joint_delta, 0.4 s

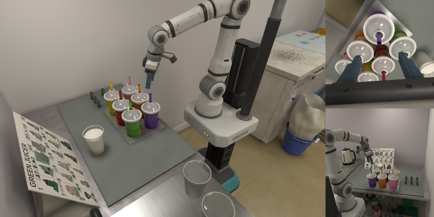R joints 11 -12 122 -6 61 33, 399 -89 289, 14 -12 -98, 67 74 0, 70. Torso joints 482. Base. Camera 803 656 757, -43 -68 -59, -84 54 1

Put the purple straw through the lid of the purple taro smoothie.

R500496481501524497500 B500500500
